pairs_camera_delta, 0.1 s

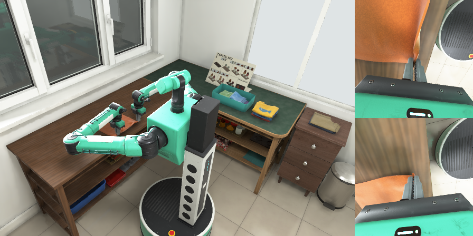R -293 10 1909, -10 78 62, 78 44 -43, 2. L -417 104 1773, -9 78 62, 80 43 -43, 5. Base. Camera 1963, 5 -80 -60

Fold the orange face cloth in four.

R: position x=+10 y=+10 z=-3 rotation rx=-0.8 ry=+0.5 rz=-0.7 grip=-2 | L: position x=+10 y=+10 z=-2 rotation rx=-0.6 ry=+0.3 rz=-0.5 grip=+2 | base forward=+0 left=+0 turn_left=+0.0
